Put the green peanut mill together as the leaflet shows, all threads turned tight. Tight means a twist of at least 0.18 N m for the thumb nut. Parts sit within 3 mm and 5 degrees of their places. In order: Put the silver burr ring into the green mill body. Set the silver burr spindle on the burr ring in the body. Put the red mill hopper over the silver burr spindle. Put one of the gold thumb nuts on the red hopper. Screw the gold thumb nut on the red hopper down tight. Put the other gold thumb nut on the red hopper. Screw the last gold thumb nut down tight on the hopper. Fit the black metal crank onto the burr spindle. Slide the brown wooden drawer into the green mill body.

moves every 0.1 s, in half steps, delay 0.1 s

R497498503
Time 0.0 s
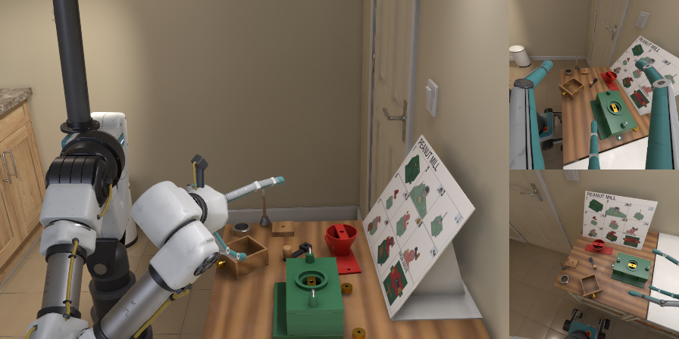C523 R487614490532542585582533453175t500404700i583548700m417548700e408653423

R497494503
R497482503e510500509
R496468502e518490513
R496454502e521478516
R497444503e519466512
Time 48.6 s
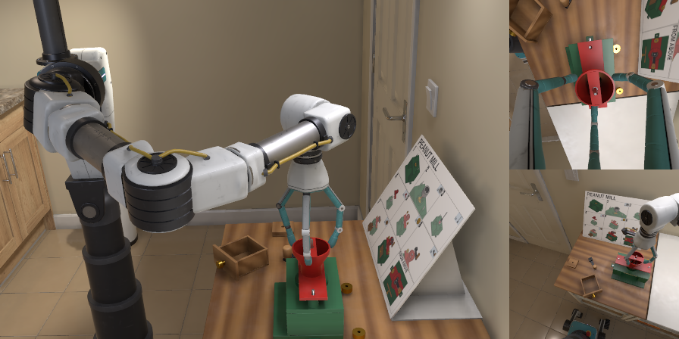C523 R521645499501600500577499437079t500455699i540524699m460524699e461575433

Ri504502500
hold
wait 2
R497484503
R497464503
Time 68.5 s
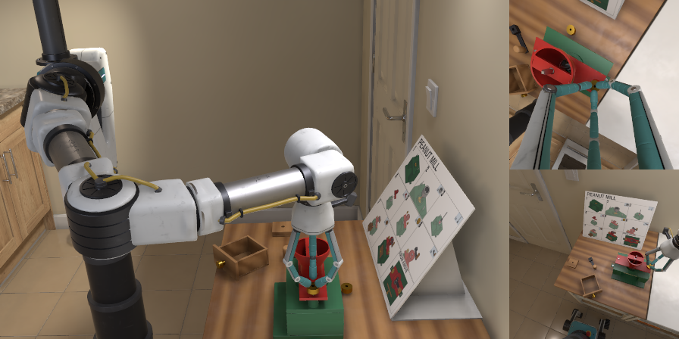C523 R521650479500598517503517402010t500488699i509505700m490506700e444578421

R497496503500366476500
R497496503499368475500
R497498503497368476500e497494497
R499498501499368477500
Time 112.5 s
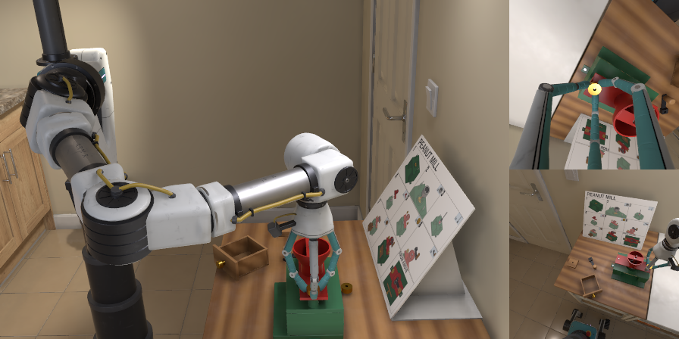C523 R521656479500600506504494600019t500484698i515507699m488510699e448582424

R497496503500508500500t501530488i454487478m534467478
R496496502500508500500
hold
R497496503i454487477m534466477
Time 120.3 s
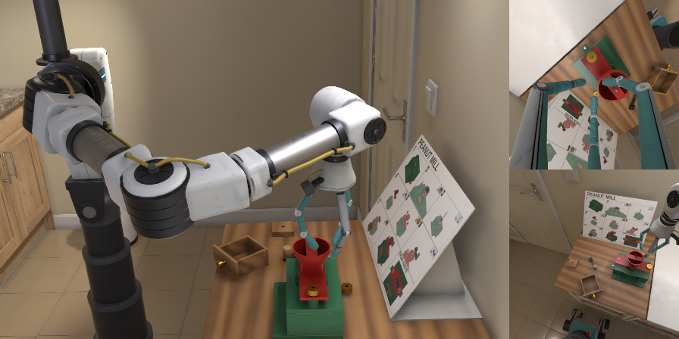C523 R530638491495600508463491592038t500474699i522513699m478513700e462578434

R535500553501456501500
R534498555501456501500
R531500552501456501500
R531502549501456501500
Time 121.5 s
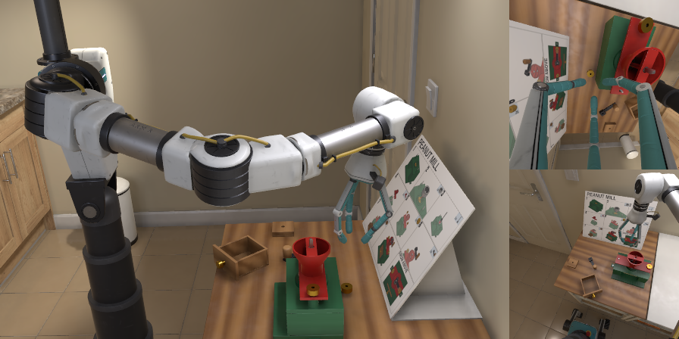C523 R546647512485599503407484534038t500474699i522513699m478513700e482580461

R506554514504458504500
R505550512504460501500
R502540510504468501500
R500528506501478501500
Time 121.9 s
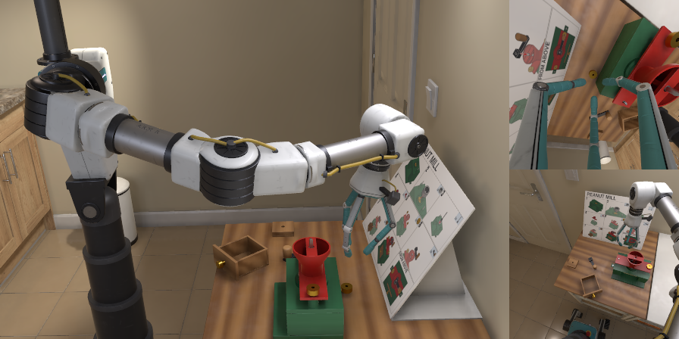C523 R547657515481598502402481509038t500474699i522513699m478513700e485583466

R499514504500488500500
R499506504
hold
hold
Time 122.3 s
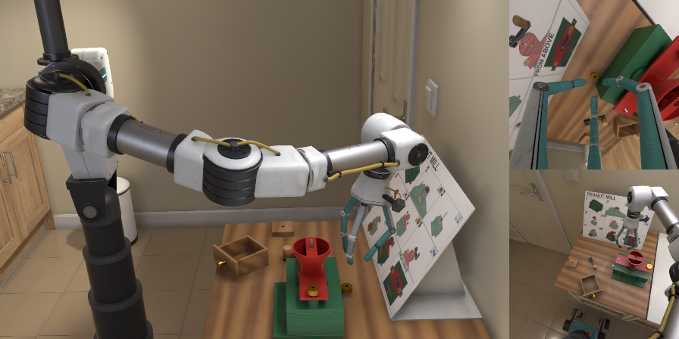C523 R547661515481598501402481498038t500474699i522513699m478513700e485584468

hold
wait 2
R493514502
R490530502
R489546501
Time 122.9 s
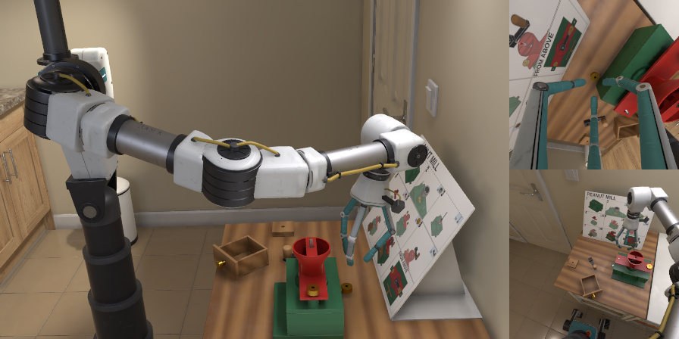C523 R547662515481598501402481498038t500474699i522513699m478513700e485585468

R490550502
R489552503
R487548502
R490540502
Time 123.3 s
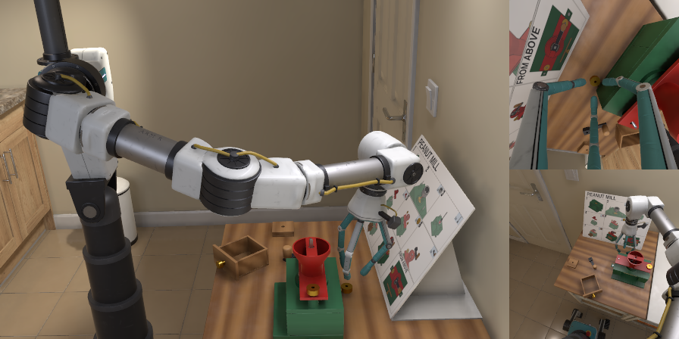C523 R546672515480598501402480498038t500474699i522513699m478513700e484589468

R492530500
R493526502
R493522502
R492520503
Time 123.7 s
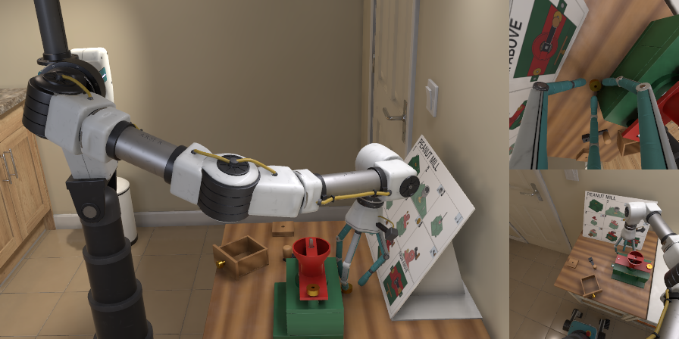C523 R545678515481598501402481498038t500474699i522513699m478513700e483592469

R492518503
R494512503
hold
R499500501
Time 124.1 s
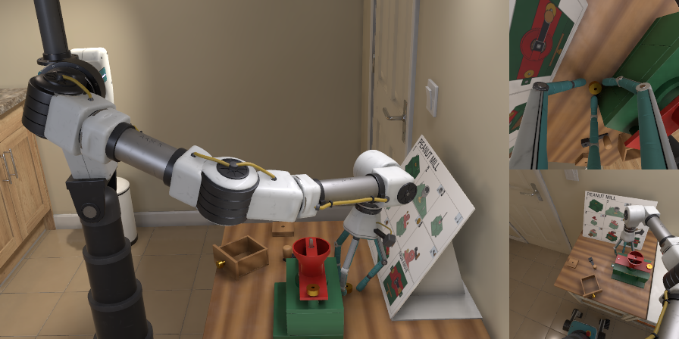C523 R544681515481598501402481498038t500474699i522513699m478513700e482594469

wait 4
Rt500504500i496497500m505497499
hold
Rt500504500i496497500m505497500
Rt500504500i496498500m504498500
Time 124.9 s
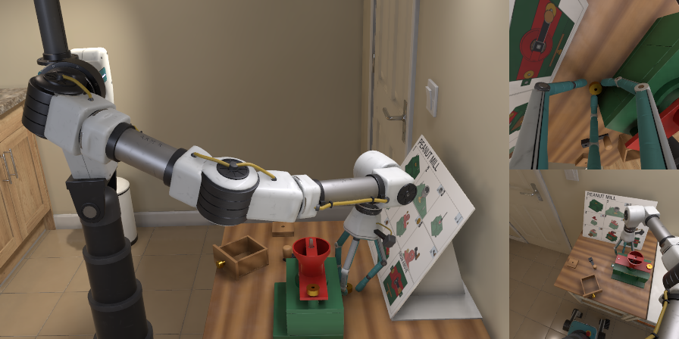C523 R544681515481598501402481498031t500478699i519511699m481511699e482594469

Rt500504500i496498500m504498500
Rt500504501i499500500m500501500
Rt500504501m499501500
Rt500505500i500500499
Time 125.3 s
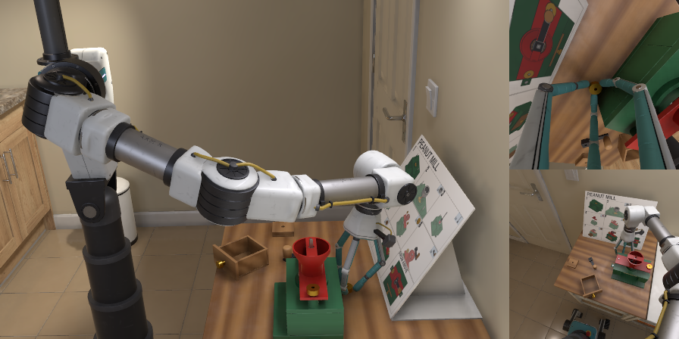C523 R544681515481598501402481498025t500483699i517510700m483510700e482594469

Rt500502499i497498499m503498499
Rt500506498i489493497m510494497
Rt500511496i482490494m517490494
Rt500514495i480489493m520490493
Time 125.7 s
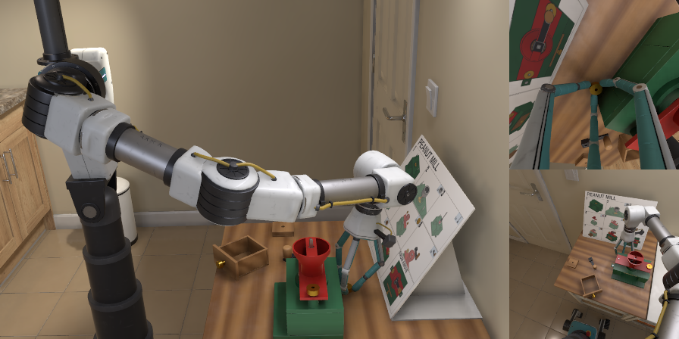C523 R544681515481598501402481498022t500486699i517509700m483509700e482594469

R499484501
R503464503500498500500t500513495i479489492m520491492
R507442504500488500500m520491492
R506430508500474500500i478489491m521491492
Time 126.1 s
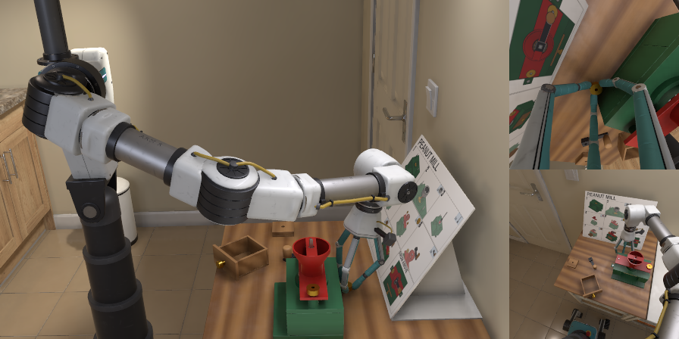C523 R544679515481598501402481498020t500487699i516509700m484509699e483593469

R503428511500464500500
R501432511500458500500t500513495m522490492
R496438513500456500500
R491444513500454500500
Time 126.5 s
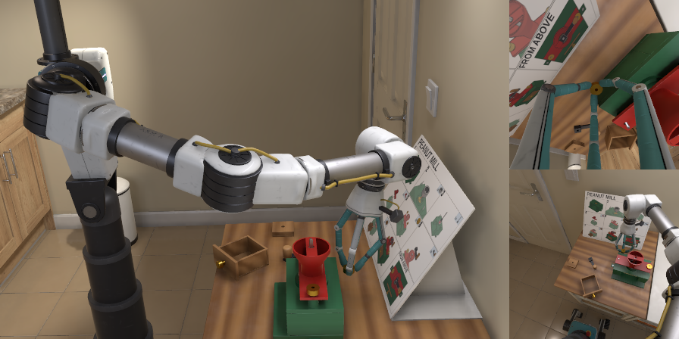C523 R545667516481598497404481479020t500488698i516509699m484509699e485587469

R488450513500454500500
R485456514500454500500
R482458514500454500500
R479462514499454501500t500513496i477489491m523491492
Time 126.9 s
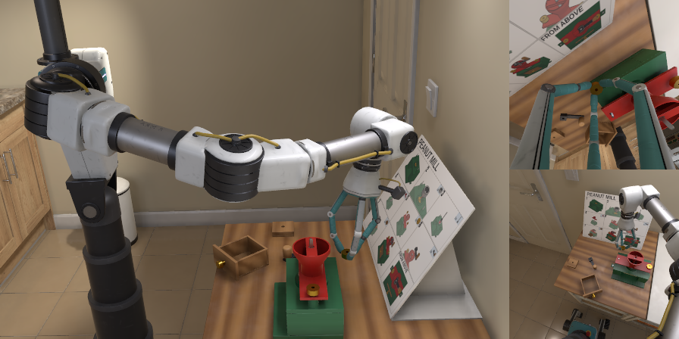C523 R544659518483598492414481453020t500488698i516509699m484509699e486582469

R478464515499454501500
R478466515500454500500
R475468515500454500500
R475470513500454500500
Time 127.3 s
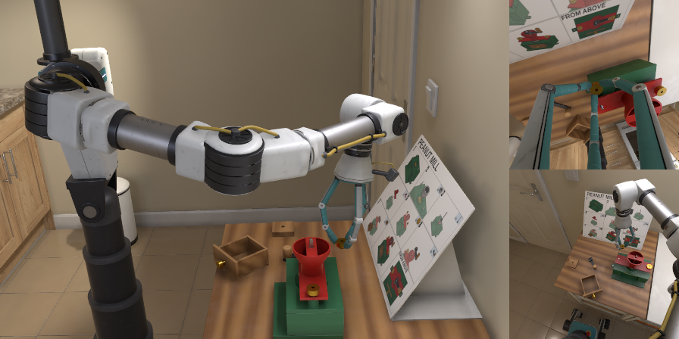C523 R541653520486598487431481431020t500488698i517509700m484510699e486579468

R474474514501454501500
R474476511501456501500
R471480509500456500500
R469482507500456500500
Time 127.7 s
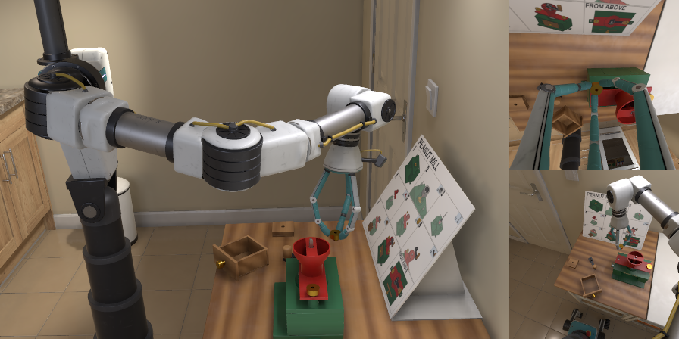C523 R537648522490598484453481414020t500488698i517509700m484510699e486576466

R468486506500454500500
R468488506500454500500t500512496i476490491m523491491
R466492502500454500500
R465494500500454500500
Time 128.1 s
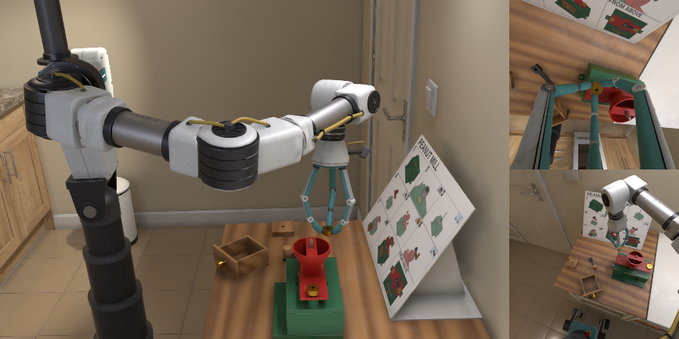C523 R532646522495598482479481404020t500488698i516509700m484510699e485575463

R465496500499454501500
R465496500499454501500
R467500500500456500500
R467506497501458501500
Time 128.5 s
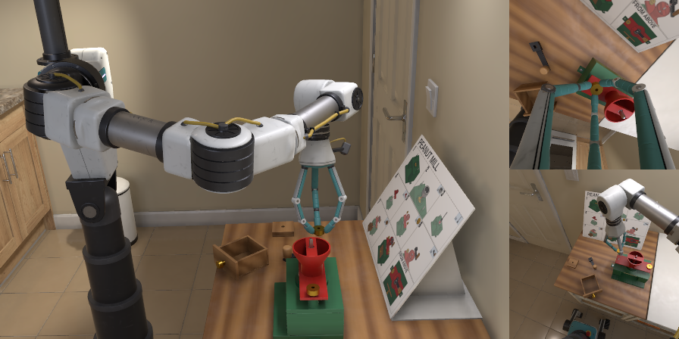C523 R527645522500598481507481402020t500488698i516509700m484510699e483574459

R471516496501466501500i475491491
R477526493500474500500
R486528495500484500500
Rt501511497
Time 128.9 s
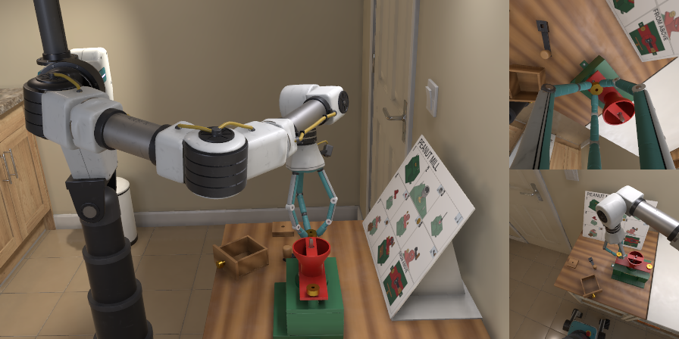C523 R522648521504598482529482406020t500488698i516509700m484510699e480574455

hold
hold
hold
hold
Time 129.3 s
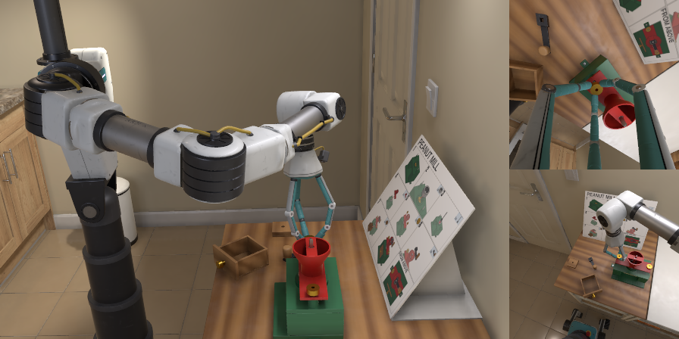C523 R522651521504598482532482407020t500488699i516509700m484510699e479575454

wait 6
R499498501t501510497i475491490m524490491
hold
hold
R497506500
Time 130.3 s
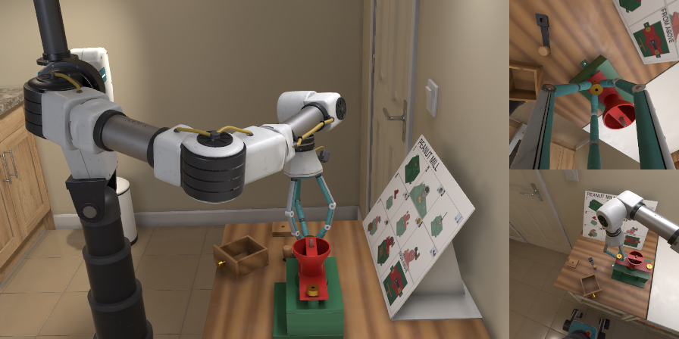C523 R522651521505598482532482407020t500488699i516510700m484510699e479575454

R497510500
R497514500
R499514501
R497514503
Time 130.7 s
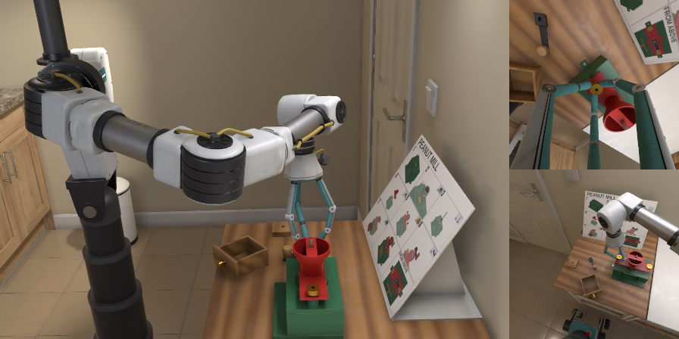C523 R522653520505598482532482407020t500488699i516510700m484510699e479576454

R497512503
Rt501510497m524492491
hold
hold
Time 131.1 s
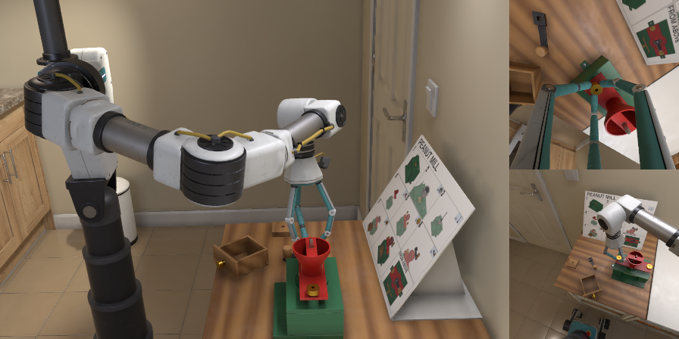C523 R522655520505598482532482407020t500488699i516510699m484510699e479577454

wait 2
R499502501499516499500
R501502501499532499500
R501502501500544500500
R501500501500546500500
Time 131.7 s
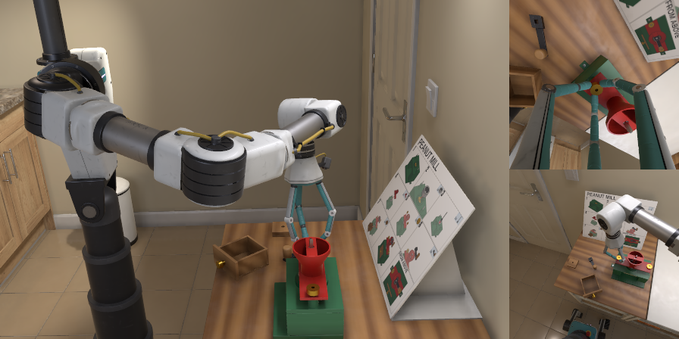C523 R522655520504598482524481405020t500488699i516509699m484511699e480578455

R503500500500548500500
R503500500500548500500
R503500500500548500500t501509497i474494491m523488491
R503502500500548500500
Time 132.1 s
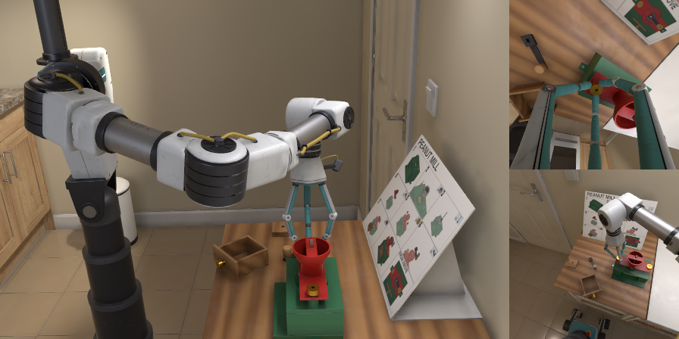C523 R522655520497598482493482402020t500488699i516507699m485512699e480579457

R503502500499550501500
R501500501499546501500t501509497i474495491
R500500500500532500500
R500500500499516499500
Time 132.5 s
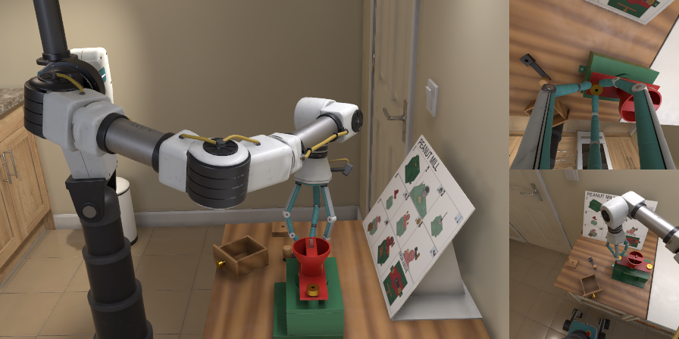C523 R523655520492598483468481407020t500488699i516508699m485512699e481580458

R497500500t501509497i473495490m523487490
hold
R497500500500502500500
Rt501507498i481495494m518491493
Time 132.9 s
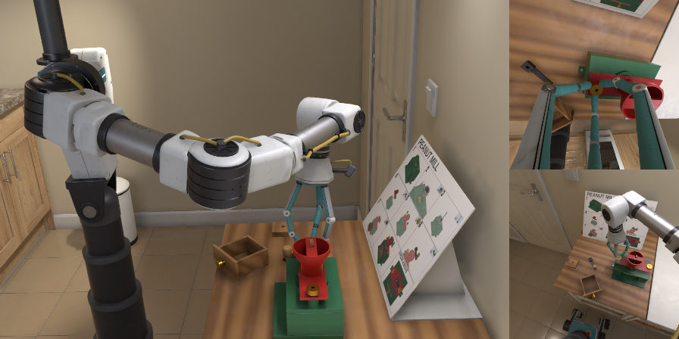C523 R523655520492598483462481409020t500488699i516509699m484511699e481581458

Rt500502499i493498498m506497498
Rt500499500i501500500m500501500
Rt500499500m499501500
Rt500498500i501501500m499501500
Rt500498500i501501500m498501500
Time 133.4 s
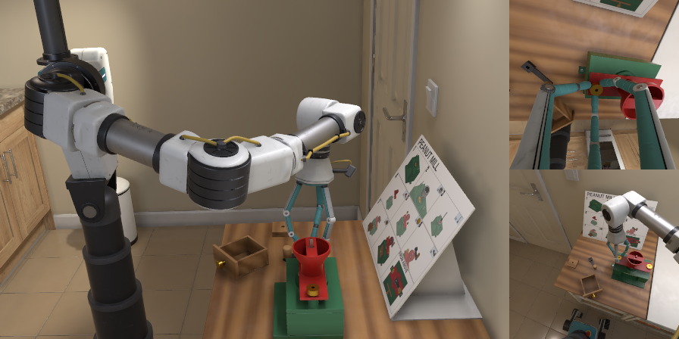C523 R523655520491598483462481410024t500486699i518509699m482512700e481581458

Rt500494500i503503500m497502500
Rt500493500m498500500
Ri501501500m500499500
Rt500498501
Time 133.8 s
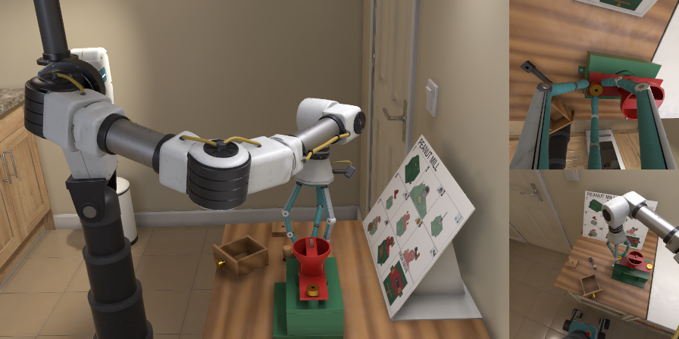C523 R523655520491598483461481410033t500480699i520512699m480513700e481581458

Ri499499500
Rm500499500
R497496503500498500500
R497488503500494500500
R496478502500486500500
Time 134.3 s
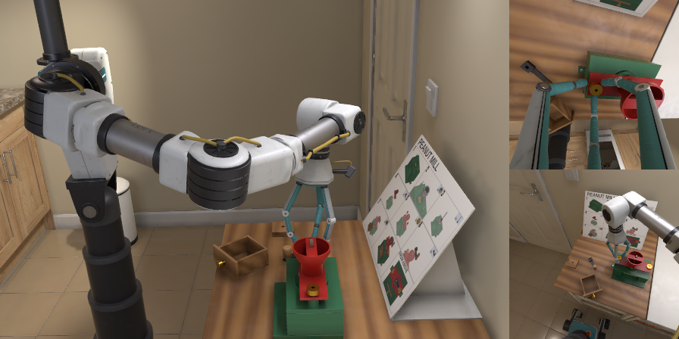C523 R523655520491598483462481409032t500478700i520511699m480512700e481581458

R496476499501476499500
R494480497501466499500t500499500
R494486497501460499500
R493490499501460499500
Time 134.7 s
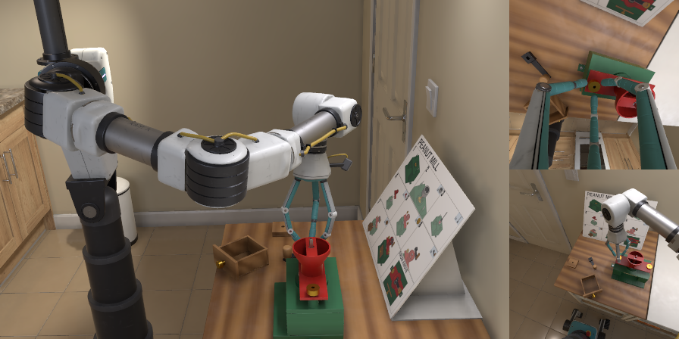C523 R522651519495598483480482404033t500477700i520511699m480512700e480578456

R494492500501468499500
R496492499501476499500
hold
R497496500500494500500
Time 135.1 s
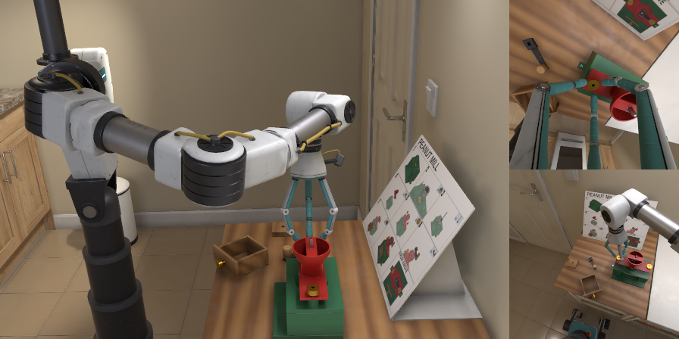C523 R522650519499599483495483402033t500477700i520511699m480512700e479577454

R497498503
hold
hold
Rt500506500i496498500m505497500
Rt500512500i491495500m510494500
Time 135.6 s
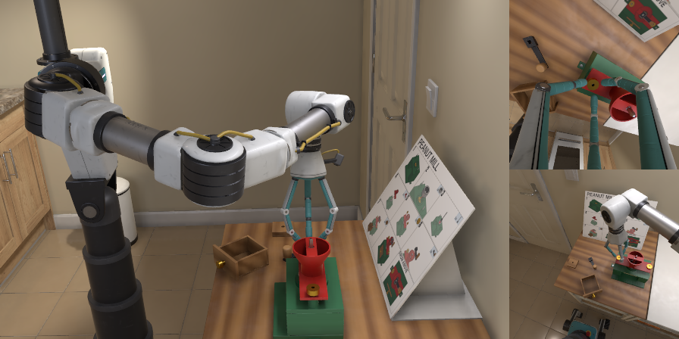C523 R522650519499599483496483402030t500478700i519511699m481511700e479577454

Rt500505498i494497498m506496498
Rt500517493i478487491m522487491
Rt500502501i498499501m502499501
Rt500498503i503502504
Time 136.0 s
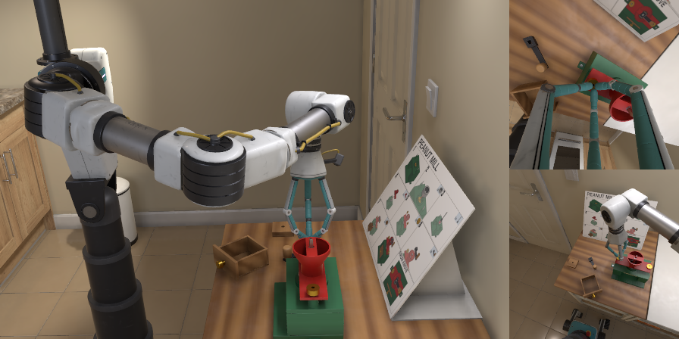C523 R522650519499599483496483402000t500493696i505502695m496502696e479577454

Rt500498501i500501501m500500501
Rt500499500i501501500m498501500
R497504503
R497516503t500499501i502501501
R499520504
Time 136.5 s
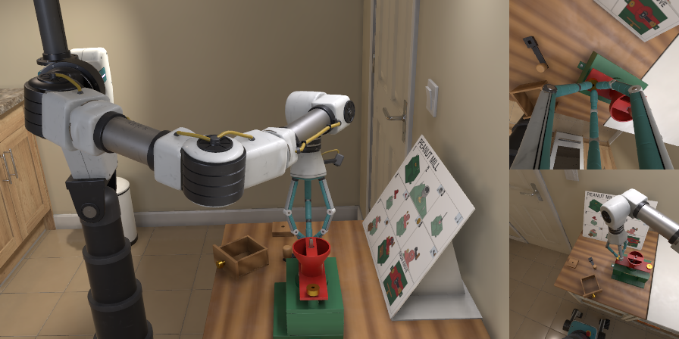C523 R522651519499599483496483402009t500488699i509506699m491505699e479577454

hold
R499514499498522496500
R498512496498562490500t500495502
R498512496498600485500t500494503
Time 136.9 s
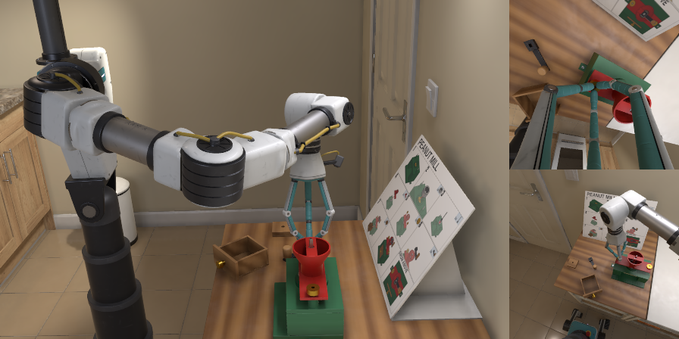C523 R522652520499599484489484402007t500493698i510506699m490506699e479578455

R498512496496618480500t500493503
R498512496497624479500t500492503m499500501
R498512496497624479500t500492503
R498512496497626479500t500491504m498500502
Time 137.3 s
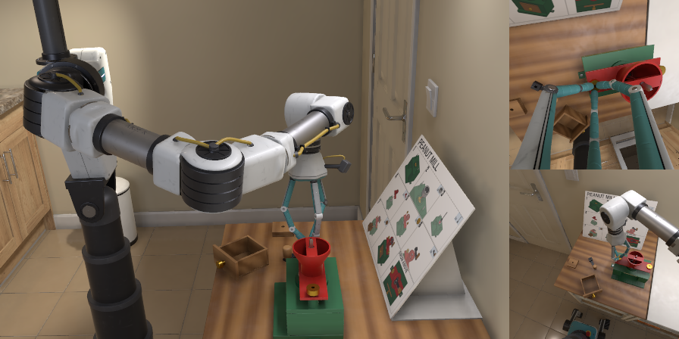C523 R522652520499599484427488432007t500492698i510506699m492506698e479581455

R500512497497626479500
R500514497496626480500t500491504m497501502
R500514497496626480500m497502502
R500514497496626480500t500491503m496502502e499502499
